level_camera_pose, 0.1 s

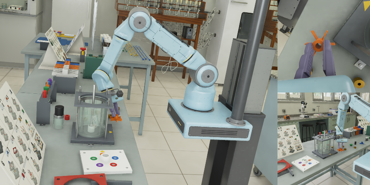R -49 580 1485, 40 87 -29, -59 0 -81, 19. Base. Camera 1421, 4 29 96, 99 -12 0
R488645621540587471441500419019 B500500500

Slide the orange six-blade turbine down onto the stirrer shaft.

R488643622540587470440500420010
